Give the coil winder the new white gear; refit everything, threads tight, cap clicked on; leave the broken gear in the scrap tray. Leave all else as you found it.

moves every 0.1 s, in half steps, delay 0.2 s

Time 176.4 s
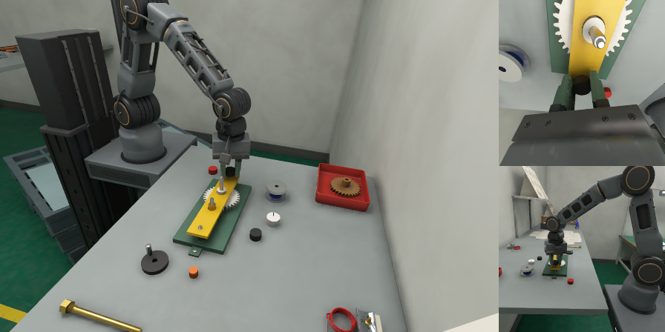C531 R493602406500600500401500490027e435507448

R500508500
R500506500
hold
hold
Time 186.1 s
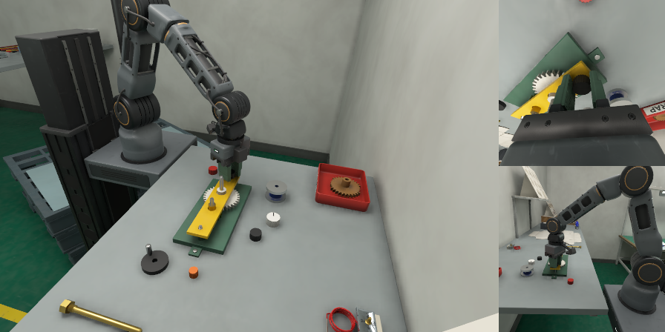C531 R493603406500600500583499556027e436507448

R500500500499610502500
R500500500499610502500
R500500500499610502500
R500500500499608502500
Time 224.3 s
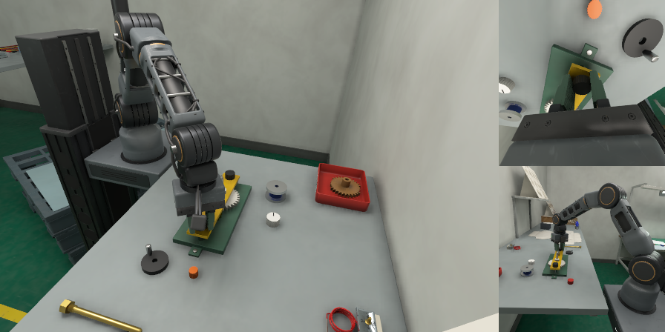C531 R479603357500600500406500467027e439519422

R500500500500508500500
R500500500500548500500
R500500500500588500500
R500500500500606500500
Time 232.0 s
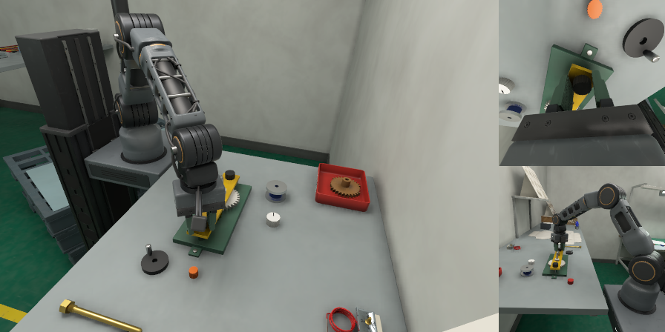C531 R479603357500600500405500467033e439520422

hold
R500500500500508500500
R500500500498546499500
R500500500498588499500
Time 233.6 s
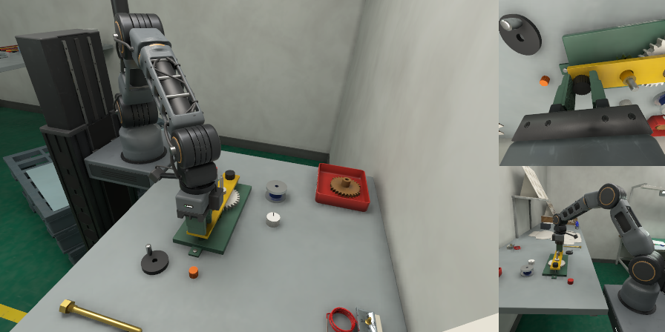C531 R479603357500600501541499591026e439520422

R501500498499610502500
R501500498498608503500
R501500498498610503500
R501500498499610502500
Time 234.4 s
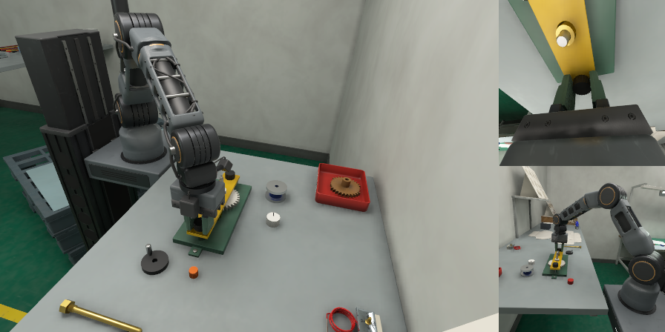C531 R479603357501600500591499459026e439520422

R500500500501610503500
R500500500501610503500
R500500500499610502500
R500500500499610502500
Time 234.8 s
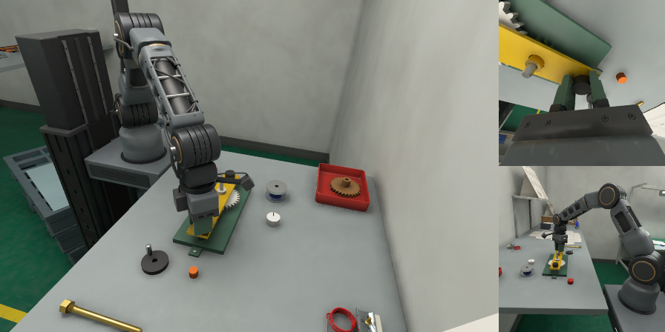C531 R480603357501600500532500405026e439520422

R500500500499610502500
R500500500499602502500
R500500500499564502500
hold
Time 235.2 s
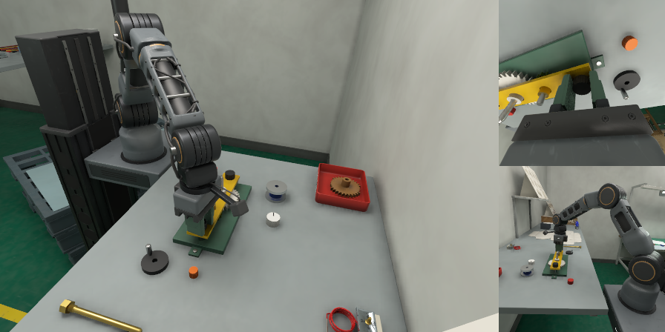C531 R479603357500600500443500418026e439520422

hold
hold
R500500500499500502510
R500500500499500502507
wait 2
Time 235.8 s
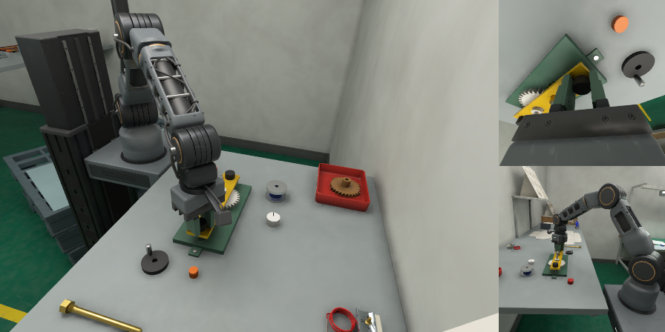C531 R479603357500600500429500430026e439520422

hold
hold
R500500500500476500500
R500500500500430500500
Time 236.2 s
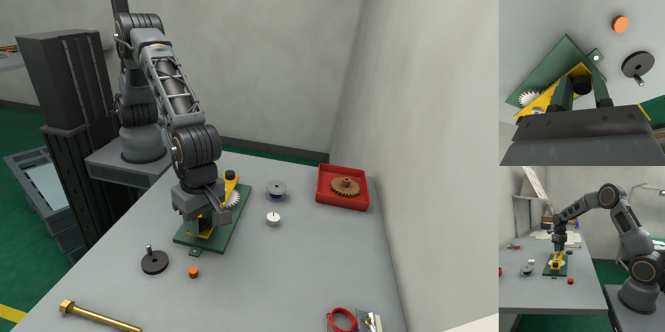C531 R480603357500600500429500430033e439520422

R500500500503400499500
R500500500503392499500
R498500499500392500500
R500500500500390500500
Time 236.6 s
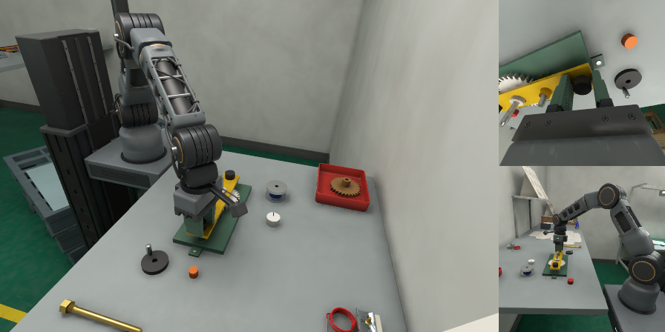C531 R480603357500600500466500406033e439520422

R500498500500390500500
R500500500500390500500
R500500500501392498500
R500500500503390499500
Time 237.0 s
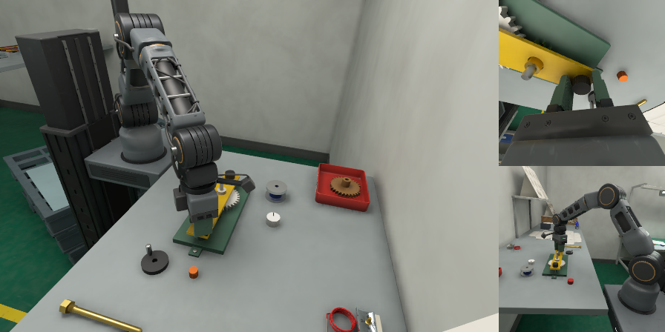C531 R479603356500600500556500417033e439520422

R500500500502390501500
R500500500500390500500
R500500500500390500500
R500500500500392500500
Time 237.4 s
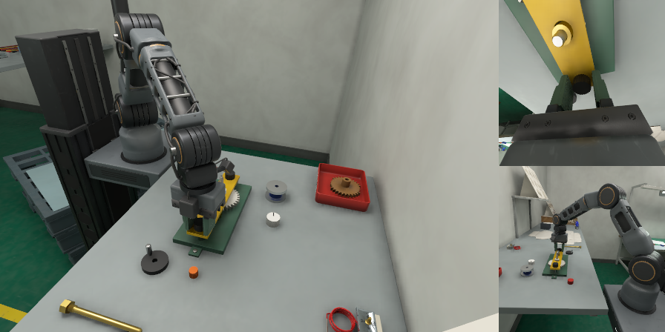C531 R479603357500600500599500486033e439520422

R500500500500392500500
R500500500500390500500
R500500500502390501500
R500500500502390501500
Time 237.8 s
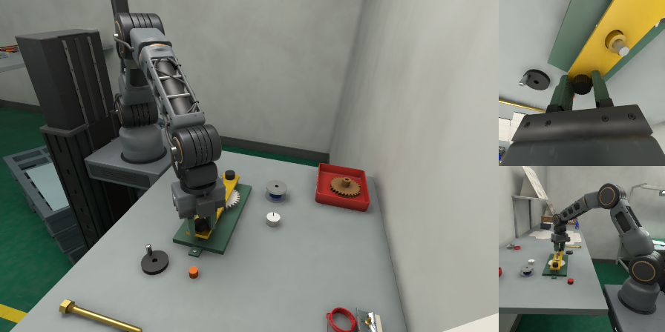C531 R479603356500600499577500563033e439520422

R500500500501390498500
R500498500501392498500
R500498500500392500500
R500500500500390500500
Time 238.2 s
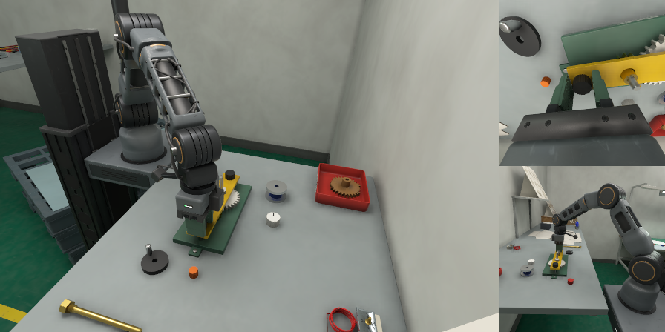C531 R479603356500600500505500600033e439520422

R500500500500390500500
R500500500500390500500
R502500501500390500500
R500500500502390501500
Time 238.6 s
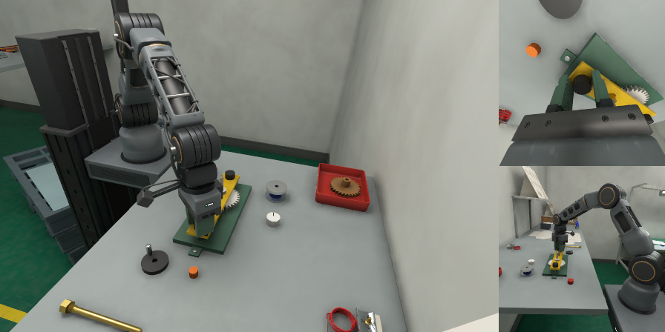C531 R479603356500600500430500571033e439520422

R500500500502392501500
R500500500501392498500
R500500500501416498500
R500500500500460500500
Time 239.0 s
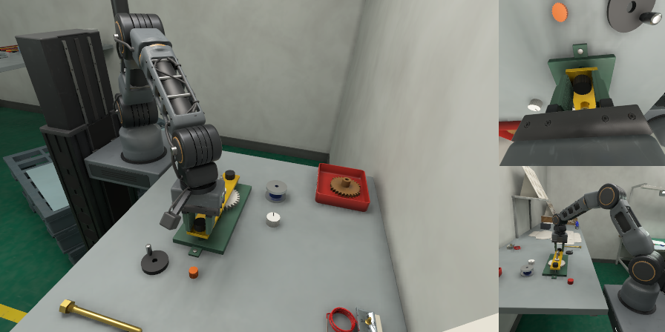C531 R480603356500600500400500506033e439520422

R500500500500490500500
hold
R500500500500500500467
R500500500
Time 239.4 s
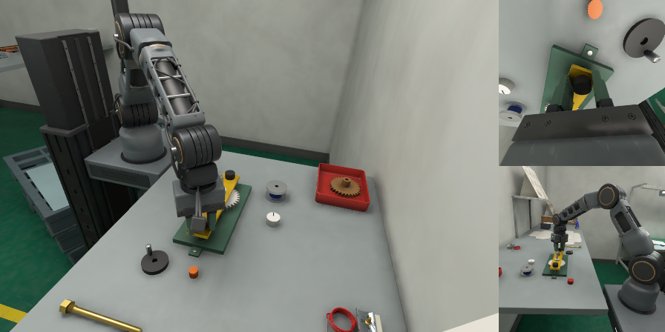C531 R480603357500600500405500467033e439520422

hold
hold
hold
hold
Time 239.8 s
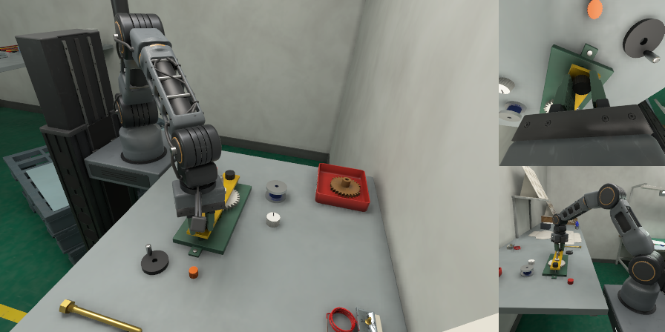C531 R479603356500600500405500467027e439520422

R500500500500526500500
R500500500500570500500
R500500500499598502500
R500500500499608502500
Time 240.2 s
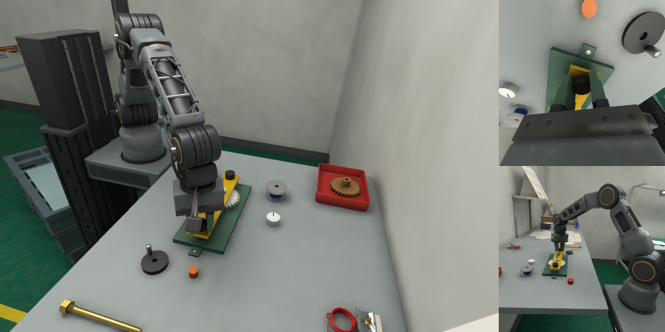C531 R479603356500600500402500482026e439520422

R500500500499610502500
R500500500499610502500
R500500500499610502500
R500500500499610502500
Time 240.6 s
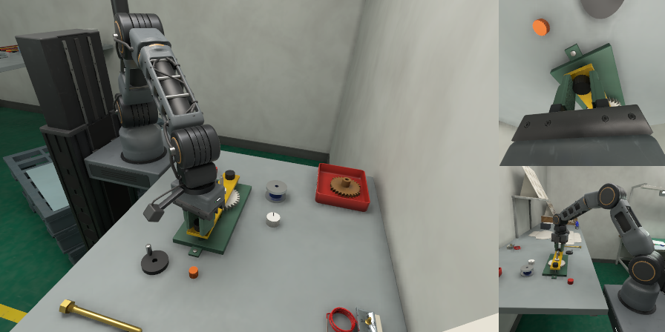C531 R479603357501600500426500568026e439520422

R502500501499608502500
R502500501499610502500
R503500499499610502500
R501500498501610503500
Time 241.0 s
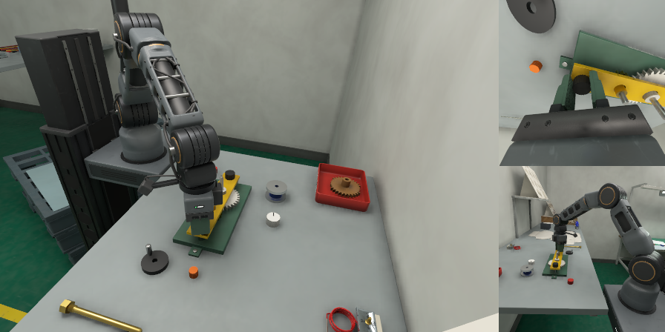C531 R479603357501600500490500600026e439520422

R501500498499610502500
R501500498499610502500
R501500498499610502500
R501500498499610502500
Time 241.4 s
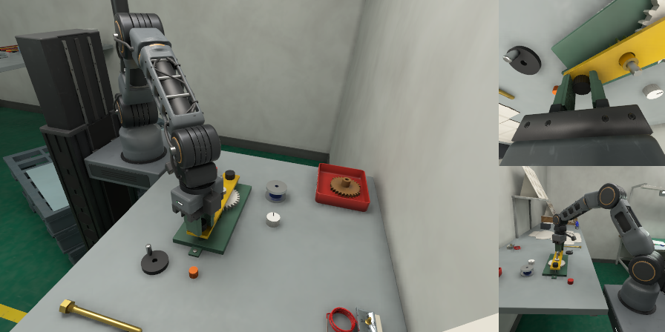C531 R479603357500600500574500567026e439520422

R501500498499608502500
R501500498499608502500
R501500498499610502500
R501500498499610502500
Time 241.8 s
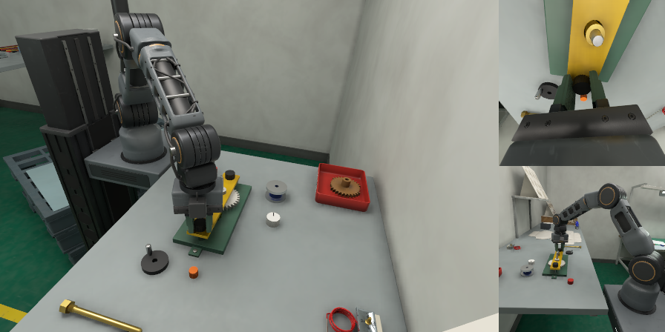C531 R479604357501600500599499490026e439520422

R501500498499610502500
R501500498499610502500
R501500498501608503500
R500500500501610503500
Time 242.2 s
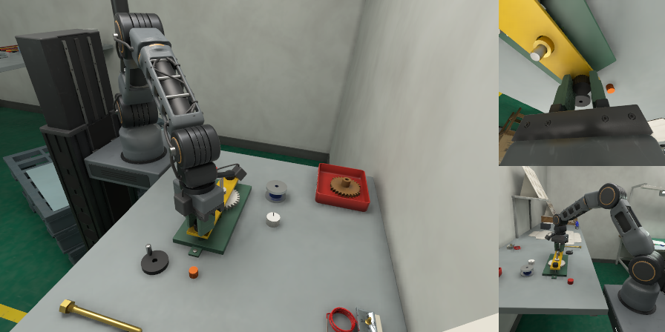C531 R480604357501600500559499420026e439520422

R500500500501610503500
R500500500501610503500
R500500500501610503500
R500500500499610502500
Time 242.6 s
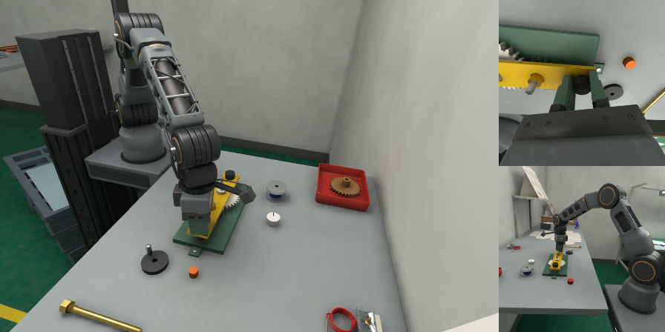C531 R480604357501600500480500402026e439520422

R500500500500584500500
R500500500500540500500
hold
hold
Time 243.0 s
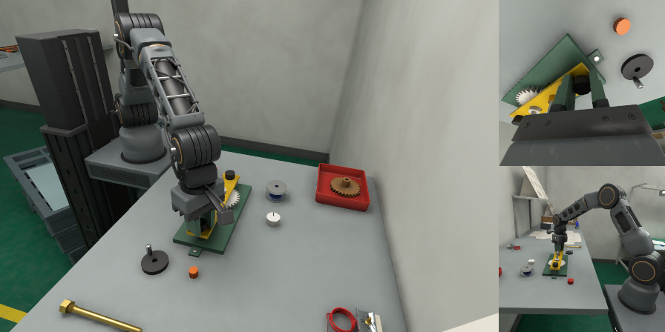C531 R479604357500600500429500430026e439520422

R500500500500500500510
R500500500500500500507
hold
hold
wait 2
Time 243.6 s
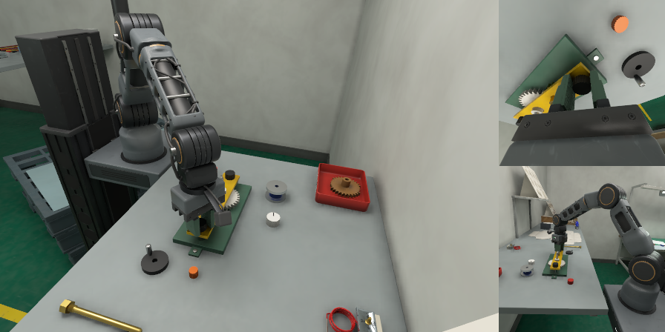C531 R479604357500600500428500430033e439520422

R500500500500492500500
R500500500500454500500
R500500500500412500500
R500500500500394500500
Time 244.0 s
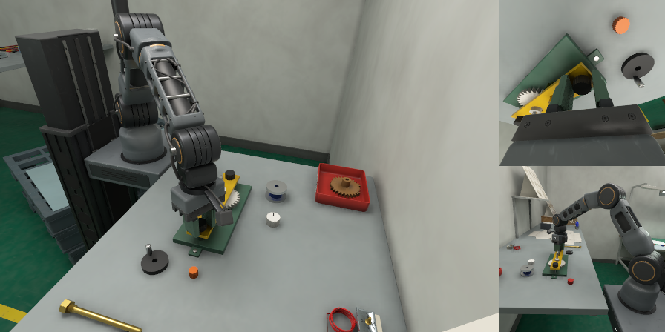C531 R479604357500600500434500425033e439520422

R500500500502390501500
R500500500502390501500
R500500500500390500500
R500500500501390498500
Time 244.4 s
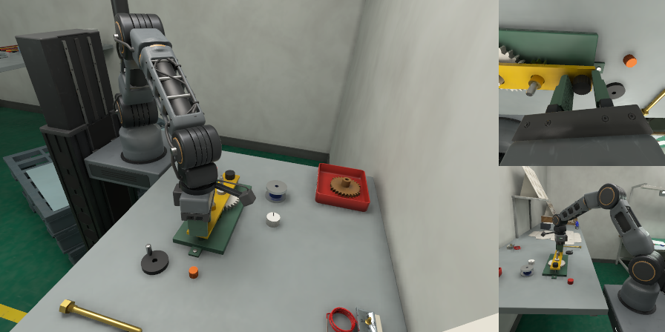C531 R480604356500600500517500401033e439520422

R500498500501390498500
R500500500500390500500
R500500500500392500500
R500500500502392501500
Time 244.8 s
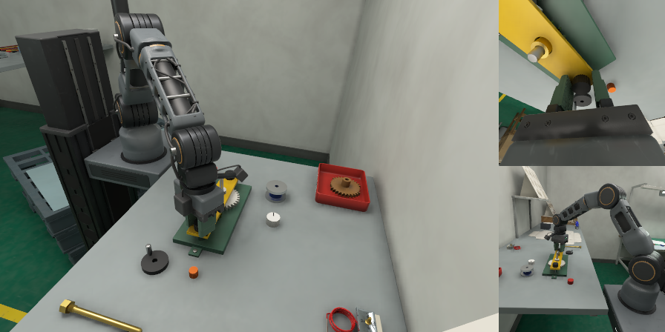C531 R479604357500600500585500447033e439520422

R500500500502390501500
R500500500500390500500
R500500500501390498500
R500500500501390498500
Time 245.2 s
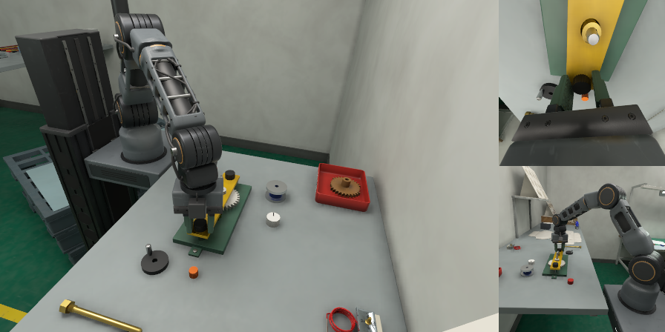C531 R480604357500600500596500527033e439520422

R500500500500392500500
R500500500500392500500
R500500500500390500500
R500500500500390500500
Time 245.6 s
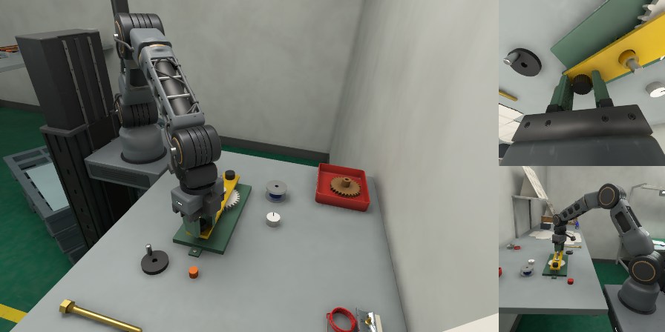C531 R480604357500600500546500589033e439520422

R500498500502390501500
R500500500502390501500
R500500500500392500500
R500500500500392500500
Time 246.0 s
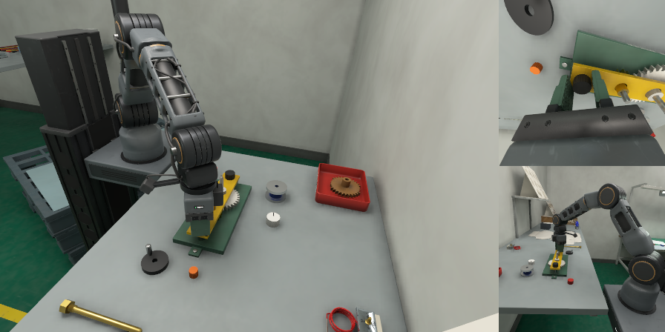C531 R479604356500600500464500593033e439520422

R500500500501390498500
R500500500501390498500
R500500500500390500500
R500500500500390500500
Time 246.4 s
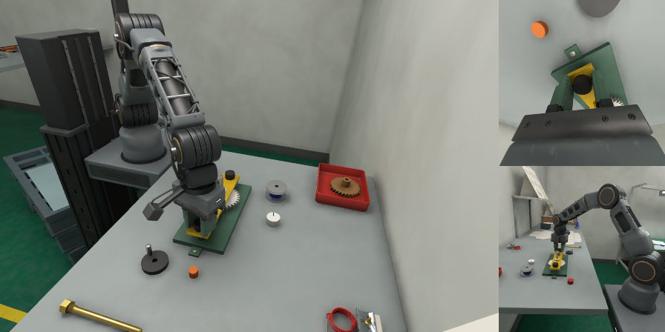C531 R479604356500600500407500537033e439520422

R500500500500398500500
R500500500500438500500
R500500500500478500500
R500500500
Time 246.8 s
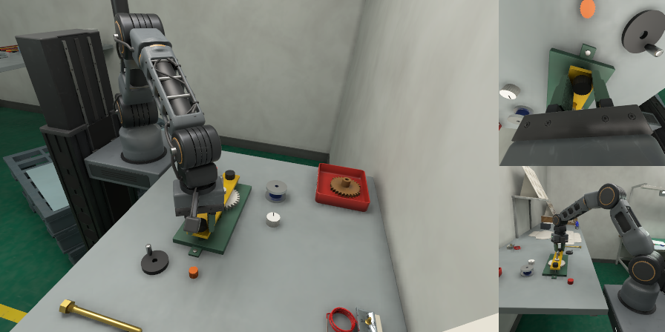C531 R479604356500600500405500469033e439520422

R500500500500500500467
hold
hold
hold
hold
